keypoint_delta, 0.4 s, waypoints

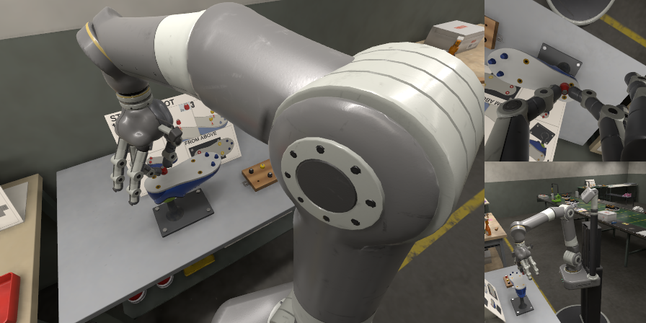R -199 414 390, 0 100 0, -60 0 -80, 9, tips 0 -18 175, 30 100 174, 0 14 178, -30 100 174. Base. Head -14 46. Camera 694, 0 72 70, 100 0 0

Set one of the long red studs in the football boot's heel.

R471528501483500498515500504t500503498i500500500m500494498r500501500 B500500500
